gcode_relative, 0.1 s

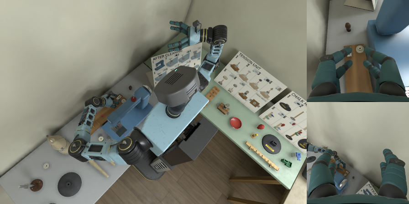R 304 -266 619, 78 56 -28, 61 -79 10, 112, tips 19 -66 131, 19 66 131, -19 66 131, -19 -66 131. L 434 25 97, -9 -69 -72, -99 13 1, 26, tips 19 21 131, 19 -21 131, -19 -21 131, -19 21 131. Base. Camera -2 308 1290, 18 -35 -92, -73 -68 12

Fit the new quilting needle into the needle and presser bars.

T2 G91 G1 X-3.2 Y-8.3 Z1.1 A-2.5 B0.5 C-2.8 S25.7
